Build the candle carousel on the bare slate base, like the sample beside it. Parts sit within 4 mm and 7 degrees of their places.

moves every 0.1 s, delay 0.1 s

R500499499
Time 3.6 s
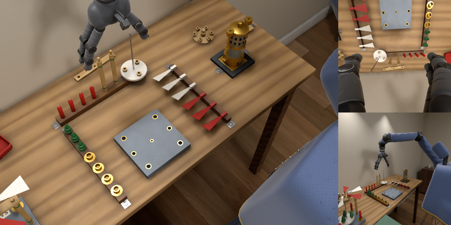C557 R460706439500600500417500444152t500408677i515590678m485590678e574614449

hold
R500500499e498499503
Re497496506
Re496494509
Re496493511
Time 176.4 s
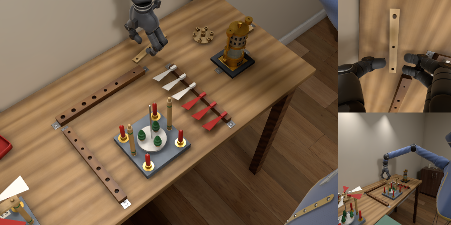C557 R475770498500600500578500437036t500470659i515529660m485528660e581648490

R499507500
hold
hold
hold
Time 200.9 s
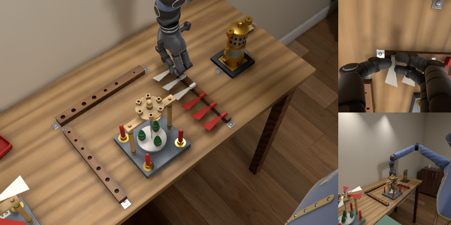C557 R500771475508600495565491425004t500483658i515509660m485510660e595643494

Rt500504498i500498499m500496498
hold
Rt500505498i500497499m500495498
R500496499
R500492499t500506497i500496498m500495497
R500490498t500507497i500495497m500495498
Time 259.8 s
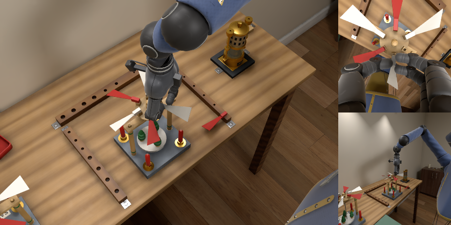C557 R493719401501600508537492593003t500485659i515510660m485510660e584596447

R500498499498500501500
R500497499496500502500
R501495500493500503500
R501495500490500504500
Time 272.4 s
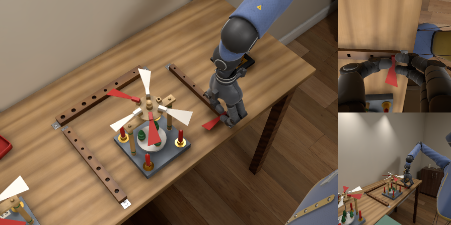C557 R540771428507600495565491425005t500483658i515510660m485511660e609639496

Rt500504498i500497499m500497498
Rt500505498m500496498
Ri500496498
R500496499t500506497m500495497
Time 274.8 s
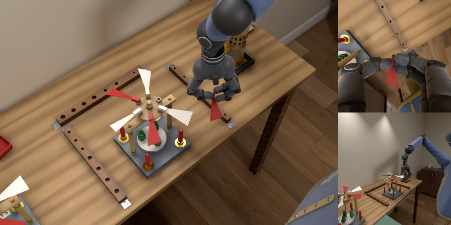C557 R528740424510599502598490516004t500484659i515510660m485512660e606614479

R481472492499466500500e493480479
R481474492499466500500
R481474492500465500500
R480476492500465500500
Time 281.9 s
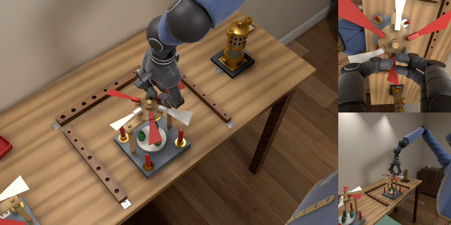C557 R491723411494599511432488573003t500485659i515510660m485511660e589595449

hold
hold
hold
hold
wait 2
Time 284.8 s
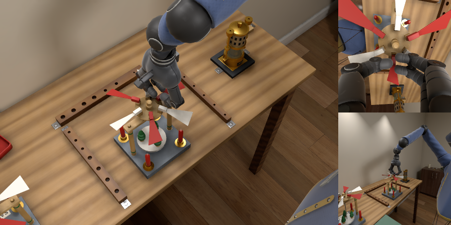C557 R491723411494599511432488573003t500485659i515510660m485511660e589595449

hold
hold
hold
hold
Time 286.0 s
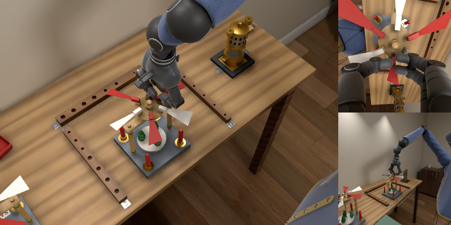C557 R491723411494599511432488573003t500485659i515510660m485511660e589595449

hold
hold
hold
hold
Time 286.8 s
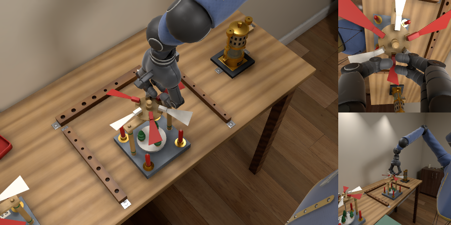C557 R491723411494599511432488573003t500485659i515510660m485511660e589595449

Rt500501499i500498499
Rt500499500i500501500m500501500
Rt500498500i500502500m500502500
Rt500497500i500504500m500504500
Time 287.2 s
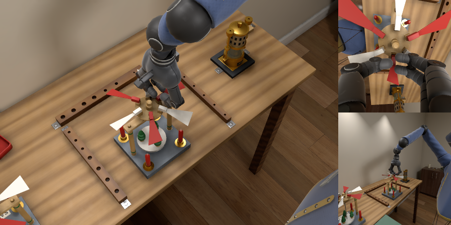C557 R491723411494599511432488573004t500484659i515510660m485511660e589595449

Rt500497500i500506500m500506500
hold
hold
Ri500502500
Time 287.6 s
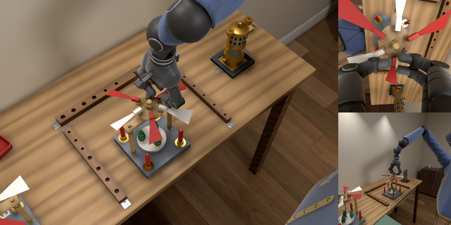C557 R491723411494599511432488573012t500481659i515516660m485516660e589595449

R501492499
R501482499
R500481498
R500490498
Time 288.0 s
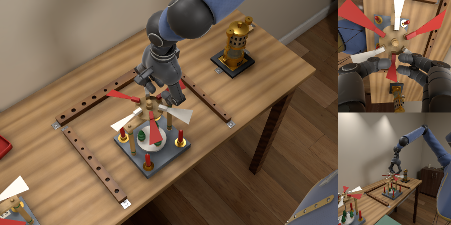C557 R491718412494599510432488573014t500481659i515517660m485517660e591594448

hold
hold
hold
hold
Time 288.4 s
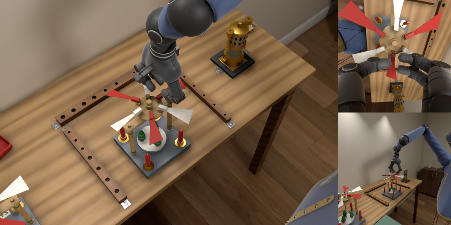C557 R491717412494599510432488573014t500481659i515517660m485517660e591593448

R501488498t500496500i500505500m500505500e506495497
R503477497t500487501i500513500m500513500e512490494
R512469495t500482503i500521507m500521507e521487495
R522467493t500482508i500518508m500518508e528487497
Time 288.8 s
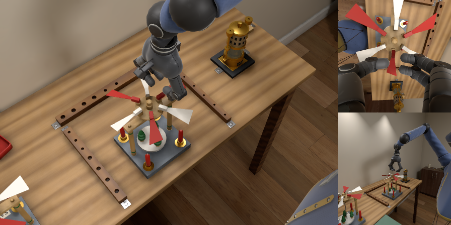C557 R492711411494599510432488573028t500474659i515524660m485524660e594590446

R529467491i500512508m500513508e533488498
R530470490500500500500e533489498
R526476491m500502501
R519482493t500499501i500501500
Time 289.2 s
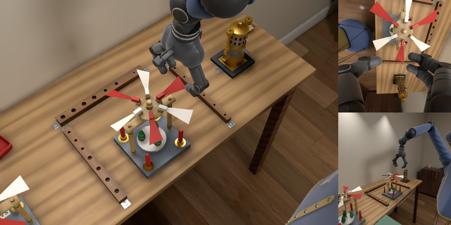C557 R504698408493599511433488573059t500459667i515540669m485540669e608585444

R510490495t500500499
Rt500500499
Rt500499500
R500499499t500499501
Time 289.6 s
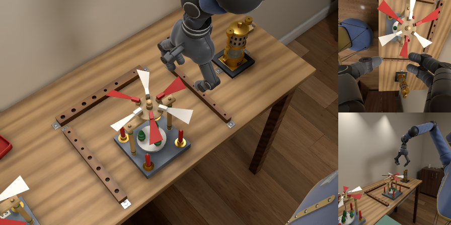C557 R508695407494599511432488573059t500459667i515541669m485540669e614583444

hold
hold
R501499498
R501499498
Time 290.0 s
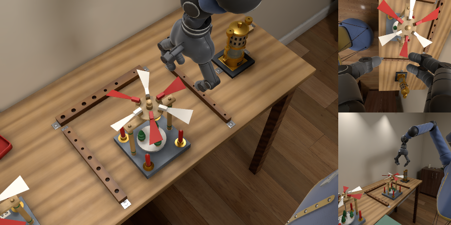C557 R508695407494599511432488573060t500458668i515541669m485540669e614583444

hold
hold
hold
hold
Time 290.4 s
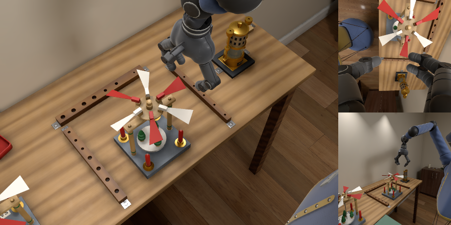C557 R508695407494599511432488573060t500458668i515541669m485540669e614583444

hold
hold
hold
hold
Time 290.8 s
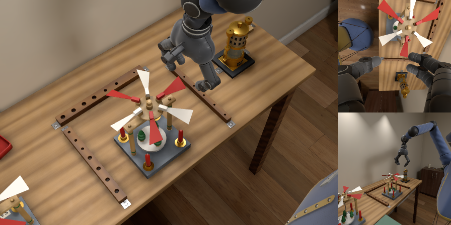C557 R508695407494599511432488573060t500458668i515541669m485540669e614583444

done
